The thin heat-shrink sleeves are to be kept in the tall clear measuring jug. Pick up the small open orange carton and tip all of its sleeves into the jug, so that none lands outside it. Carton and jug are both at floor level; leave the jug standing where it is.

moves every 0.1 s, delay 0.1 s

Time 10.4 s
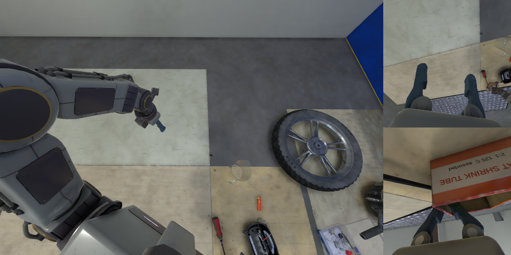C567 R546751136478581445593500462000e554647185 L461634309500600500586500449072e448530272

R501484500
R501470500
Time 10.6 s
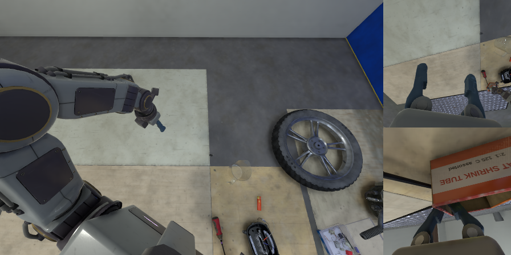C567 R546750136478581445593500463000e554647186 L461634309500600500586500449072e448530272

R501459500500500500500
R500452500
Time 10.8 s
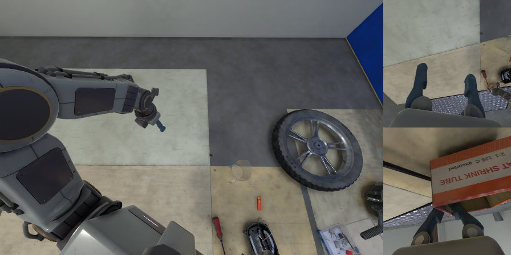C567 R546745136478581446593500463000e559645189 L461634309500600500586500449072e448530272

R499452500
R499464500
